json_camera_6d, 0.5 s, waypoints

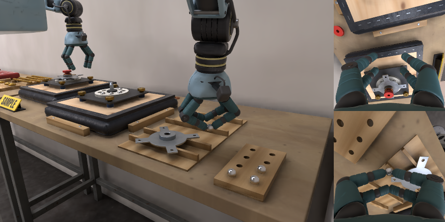R 88 39 531, 1 91 42, -99 8 -14, 10, tips 18 -13 108, 19 13 108, -19 6 107, -19 -6 107. L -361 -188 992, 3 95 30, -75 22 -62, 49, tips 18 33 131, 19 -33 131, -19 -33 131, -19 33 131. Base. Camera 255, -3 -95 -30
{"right": {"position": [0.088, 0.039, 0.531], "rotation": [0.159, 0.414, -0.896, -0.987, 0.079, -0.139], "gripper": 0.010, "thumb": [0.018, -0.013, 0.108], "index": [0.019, 0.013, 0.108], "middle": [-0.019, 0.006, 0.107], "ring": [-0.019, -0.006, 0.107]}, "left": {"position": [-0.361, -0.188, 0.992], "rotation": [0.657, 0.207, -0.725, -0.754, 0.218, -0.620], "gripper": 0.049, "thumb": [0.018, 0.033, 0.131], "index": [0.019, -0.033, 0.131], "middle": [-0.019, -0.033, 0.131], "ring": [-0.019, 0.033, 0.131]}, "base": [0.000, 0.000, 0.000]}

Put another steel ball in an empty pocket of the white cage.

{"right": {"position": [-0.029, -0.041, 0.688], "rotation": [-0.179, 0.432, -0.884, -0.982, -0.026, 0.186], "gripper": 0.000, "thumb": [0.018, -0.010, 0.106], "index": [0.019, 0.007, 0.104], "middle": [-0.019, 0.002, 0.104], "ring": [-0.019, -0.002, 0.103]}, "left": {"position": [-0.361, -0.188, 0.992], "rotation": [0.656, 0.206, -0.726, -0.754, 0.219, -0.620], "gripper": 0.049, "thumb": [0.018, 0.033, 0.131], "index": [0.019, -0.033, 0.131], "middle": [-0.019, -0.033, 0.132], "ring": [-0.019, 0.032, 0.132]}, "base": [0.000, 0.000, 0.000]}
